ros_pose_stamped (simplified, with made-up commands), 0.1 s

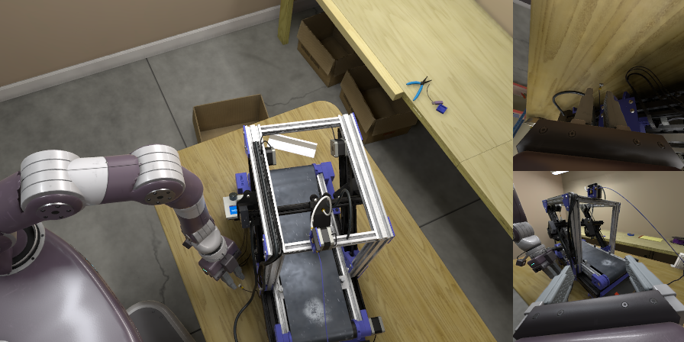R 263 -293 223, 96 27 -7, 28 -94 22, 94. L 392 -80 45, 7 -49 -87, 99 17 -1, 22. Camera 205 -322 1173, 35 35 -87, 75 -67 3
right_pose: {position: {x: 0.2626, y: -0.2933, z: 0.2225}, orientation: {x: -0.710, y: -0.178, z: -0.682, w: 0.017}}
right_gripper: {position: 0.0940}
left_pose: {position: {x: 0.3925, y: -0.0801, z: 0.0454}, orientation: {x: 0.623, y: 0.740, z: -0.168, w: 0.192}}
left_gripper: {position: 0.0221}

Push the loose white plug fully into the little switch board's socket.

right_pose: {position: {x: 0.2625, y: -0.2932, z: 0.2226}, orientation: {x: -0.709, y: -0.178, z: -0.682, w: 0.017}}
left_pose: {position: {x: 0.3966, y: -0.0862, z: 0.0375}, orientation: {x: 0.622, y: 0.740, z: -0.167, w: 0.193}}
